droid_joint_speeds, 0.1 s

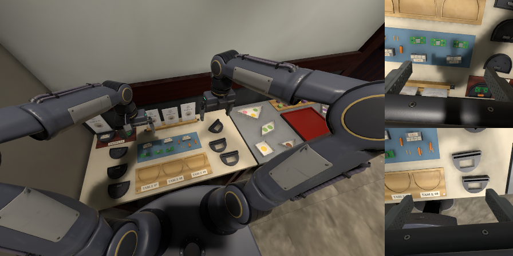R joints -1 6 13 99 -21 80 19, 390 -217 312, 0 0 -100, 0 -100 0, 110. L joints -19 21 3 98 -21 69 31, 428 123 248, 0 0 -100, 0 100 0, 110. Torso joints 526. Base. Camera 44 -20 727, 58 -16 -80, -26 -97 0

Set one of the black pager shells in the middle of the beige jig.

[0.00, 0.00, 0.00, 0.00, 0.00, 0.00, 0.01, 0.00, 0.27, -0.05, 0.04, 0.25, -0.08, -0.23, -0.73, 0.20, 0.000, 0.000, 0.000, 0.00]
